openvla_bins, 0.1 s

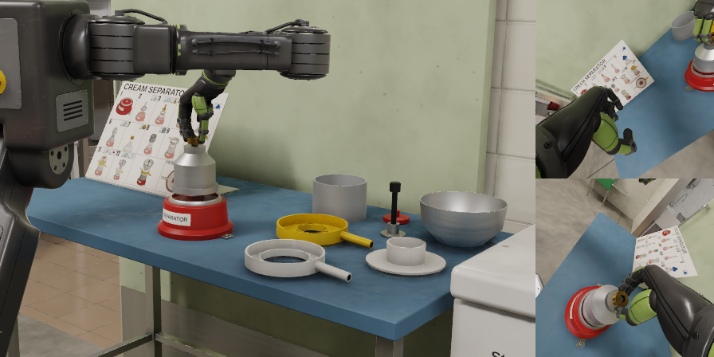R -159 -93 1805, -1 98 22, -63 -17 76, 27, tips 15 25 124, 24 68 126, 6 66 125, -10 40 59, -21 40 54. L -470 -224 1913, -1 98 21, -72 14 -68, 25, tips 16 -19 106, 17 -74 107, 7 -43 74, -10 -40 66, -21 -40 59. Base. Camera 524, 1 -98 -22

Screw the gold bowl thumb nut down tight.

128 128 128 128 158 135 32 128 128 128 128 128 128 128 128 128 128 128 128 128 128 128 128 128 128 128 128 128 67 128 128 128 128 128 128 128 128 128 128 128 128 128 128 128 128 128 128
